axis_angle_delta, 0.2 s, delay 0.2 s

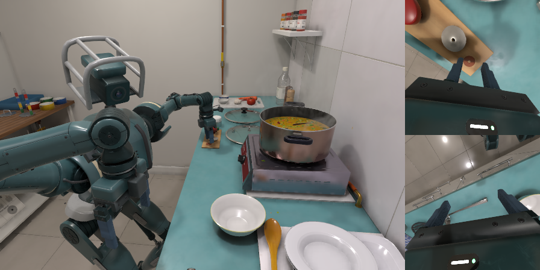R 325 -347 1046, 0 0 -100, 0 100 0, 110. L 272 384 893, 8 7 -99, 63 -77 0, 42. Base. Camera 603 -660 1411, -30 86 -41, 95 32 -3

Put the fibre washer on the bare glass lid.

right position: 0.0 0.0 0.0
left position: -0.4 0.4 -0.8; rotation: 0.00 0.00 1.00 0.5
base: 0.0 0.0 0.0
